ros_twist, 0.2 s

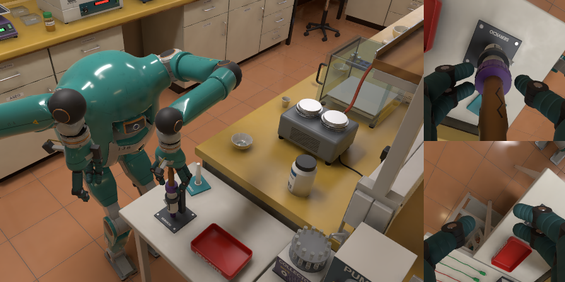R 462 -316 303, 0 1 -100, -66 75 0, 39, tips 0 -29 145, 12 27 147, -12 27 147. L 470 -81 158, -1 -1 -100, -90 -43 1, 42, tips 0 30 145, 12 -29 147, -12 -29 147. Base. Camera 1100 -540 968, -55 54 -64, 68 73 3

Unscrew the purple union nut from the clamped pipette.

right_twist: {linear: {x: 0.000, y: 0.000, z: 0.000}, angular: {x: 0.00, y: 0.00, z: 0.00}}
right_gripper: {position: 0.040}
right_thumb: {thumb_x: 0.000, thumb_y: 0.000, thumb_z: 0.000}
right_index: {index_x: 0.000, index_y: 0.000, index_z: 0.000}
right_middle: {middle_x: 0.000, middle_y: 0.000, middle_z: 0.000}
left_twist: {linear: {x: 0.001, y: 0.001, z: -0.002}, angular: {x: 0.00, y: -0.01, z: -2.17}}
left_gripper: {position: 0.042}
left_thumb: {thumb_x: 0.000, thumb_y: 0.000, thumb_z: 0.000}
left_index: {index_x: 0.000, index_y: 0.000, index_z: 0.000}
left_middle: {middle_x: 0.000, middle_y: 0.000, middle_z: 0.000}
cmd_vel: {linear: {x: 0.000, y: 0.000}, angular: {z: 0.00}}
